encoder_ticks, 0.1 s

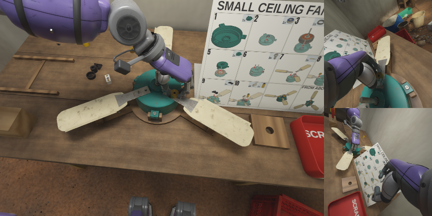R joints 96 104 -45 106 122 -80 -33, 364 -416 323, 0 -1 -100, 74 67 0, 16, tips 17 25 106, 17 69 108, 6 44 74, -10 40 66. L joints 126 35 -115 112 105 -34 -27, 418 -4 95, 0 0 -100, 2 100 0, 18, tips 16 -31 124, 23 -64 125, 6 -64 125, -10 -43 56. Torso joints 408. Base. Head 6 61. Camera 159 6 470, 48 5 -88, 10 -100 0
3144,3226,1534,3259,3441,1138,1670,16,17,25,106,17,69,108,6,44,74,-10,40,66,3484,2450,736,3321,3247,1663,1744,18,16,-31,124,23,-64,125,6,-64,125,-10,-43,56,408,0,0,2048,2111,2746

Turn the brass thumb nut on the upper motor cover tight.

3145,3228,1533,3260,3442,1138,1669,16,17,25,106,17,69,108,6,43,74,-10,40,66,3456,2450,773,3297,3301,1616,1636,4,15,-34,123,23,-63,125,7,-63,124,-10,-43,56,408,0,0,2048,2112,2745
